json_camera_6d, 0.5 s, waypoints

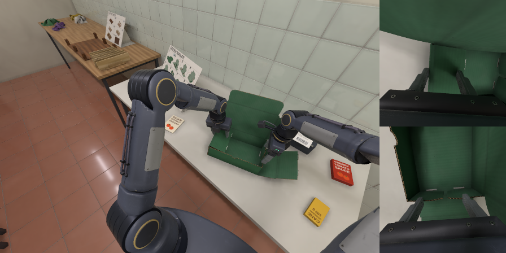R 351 122 698, -9 65 75, 44 -66 62, 85. L 159 36 783, 24 57 79, 88 21 -43, 60. Base. Camera 684, 0 -67 -74
{"right": {"position": [0.351, 0.122, 0.698], "rotation": [-0.895, -0.385, 0.225, 0.437, -0.655, 0.617], "gripper": 0.085}, "left": {"position": [0.159, 0.036, 0.783], "rotation": [0.406, -0.796, 0.449, 0.881, 0.210, -0.425], "gripper": 0.060}, "base": [0.000, 0.000, 0.000]}

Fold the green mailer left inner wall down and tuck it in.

{"right": {"position": [0.352, 0.130, 0.705], "rotation": [-0.895, -0.384, 0.227, 0.436, -0.643, 0.630], "gripper": 0.086}, "left": {"position": [0.165, 0.044, 0.789], "rotation": [0.429, -0.792, 0.435, 0.894, 0.301, -0.333], "gripper": 0.060}, "base": [0.000, 0.000, 0.000]}
